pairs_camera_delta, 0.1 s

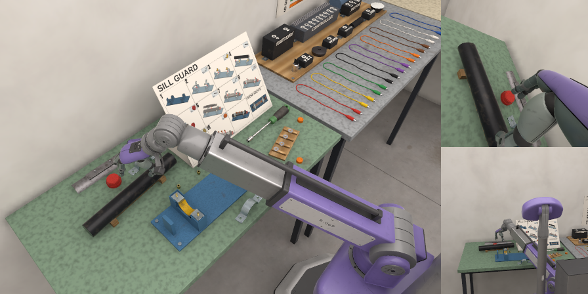R -247 73 1028, -4 55 83, -100 -9 1, 70, tips 15 5 122, 24 90 123, 6 90 123, -9 31 78, -18 32 70. Base. Camera 929, -2 -66 -75

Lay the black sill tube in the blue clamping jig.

position x=-8 y=+9 z=+0 rotation rx=-1.8 ry=+6.5 rz=+7.0 grip=-1 thumb thumb_x=+0 thumb_y=+0 thumb_z=+0 index index_x=+0 index_y=+0 index_z=+0 middle middle_x=+0 middle_y=+1 middle_z=+0 ring ring_x=+0 ring_y=+0 ring_z=+0 little little_x=+0 little_y=+0 little_z=+1
